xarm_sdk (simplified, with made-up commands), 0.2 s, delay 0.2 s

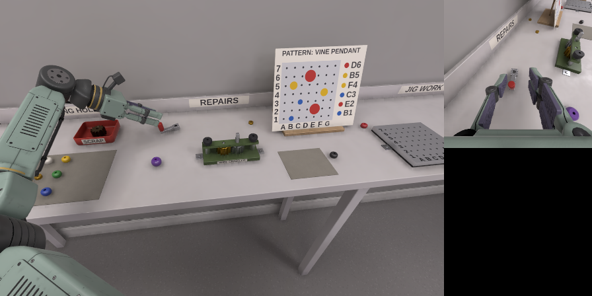R 817 218 89, 40 -71 -58, -86 -50 2, 42. Camera 240 0 448, 76 0 -66, -1 -100 0
arm.set_servo_cartesian([816.9, 217.9, 88.7, 178.3, -54.4, -58.4])
arm.set_gripper_position(296)

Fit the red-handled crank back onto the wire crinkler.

arm.set_servo_cartesian([820.8, 229.6, 82.7, 178.6, -58.1, -51.9])
